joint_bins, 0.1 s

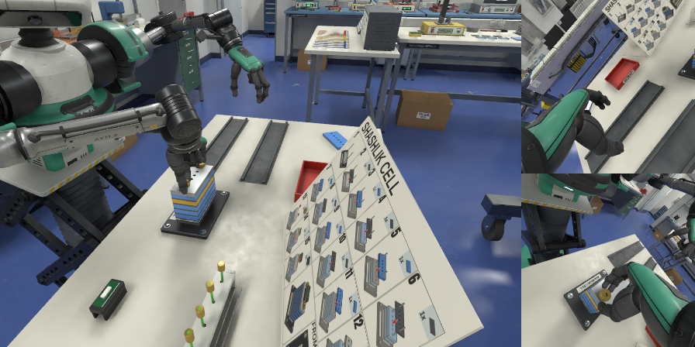R joints 106 42 -95 97 131 -78 -73, 429 -66 122, 0 -1 -100, -55 83 -1, 26, tips 15 26 125, 24 67 125, 6 67 126, -10 43 56, -22 41 51. L joints 69 102 -46 131 91 -63 23, 414 322 184, 1 -1 -100, -98 20 -1, 77, tips 15 -1 124, 24 -93 126, 6 -93 125, -10 -40 66, -21 -39 60. Torso joints 231. Base. Camera 777 -516 496, -30 78 -54, 93 36 0

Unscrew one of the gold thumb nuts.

139 139 117 147 112 154 173 76 128 128 128 128 128 128 128 128 128 128 129 128 128 127 128 128 128 128 128 128 128 128 205 128 128 128 128 128 128 128 128 128 128 128 128 128 128 128 128 128 128 128
